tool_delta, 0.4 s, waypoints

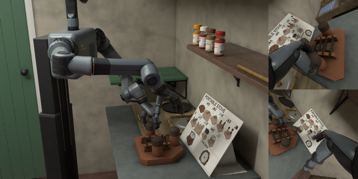R 130 530 1296, 0 100 0, 80 0 61, 96, tips 17 -13 122, 29 106 123, 6 107 125, -18 107 121. L 70 734 1611, 2 100 0, -77 1 64, 47, tips 16 -14 123, 26 -78 125, 6 -78 125, -14 -43 56. Base. Camera 845, -1 31 95, 100 3 0

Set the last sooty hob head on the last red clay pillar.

R500500500t500500500i500500500m500500500r500500500 L500500500500500500516t501508500i501492500m500492500r500502506 B500500500
